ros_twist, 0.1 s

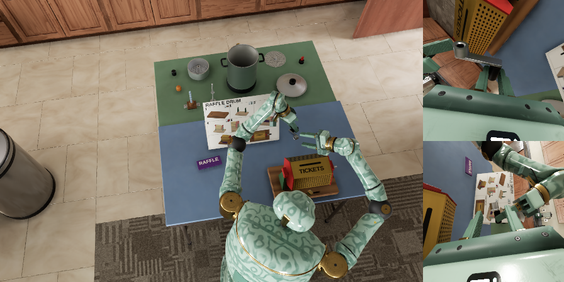R 566 102 349, -2 89 -45, 24 44 86, 48. L 626 171 303, 6 -57 -82, 42 76 -49, 21. Base. Camera -304 5 1758, 39 29 -87, 53 -84 -4

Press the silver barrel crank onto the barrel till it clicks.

right_twist: {linear: {x: -0.003, y: 0.083, z: -0.037}, angular: {x: 0.00, y: 0.00, z: 0.00}}
right_gripper: {position: 0.048}
left_twist: {linear: {x: 0.000, y: 0.000, z: 0.000}, angular: {x: 0.00, y: 0.00, z: 0.00}}
left_gripper: {position: 0.000}
cmd_vel: {linear: {x: 0.000, y: 0.000}, angular: {z: 0.00}}
